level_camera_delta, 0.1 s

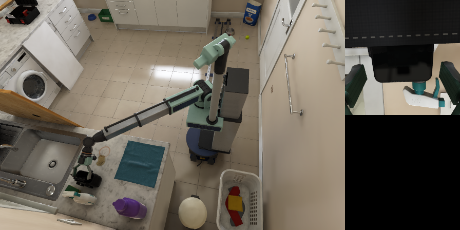R -708 1170 296, -22 38 -90, 97 0 -23, 95. Base. Camera 1323, -9 85 53, 99 10 0

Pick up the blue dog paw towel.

R501497505 B500500500
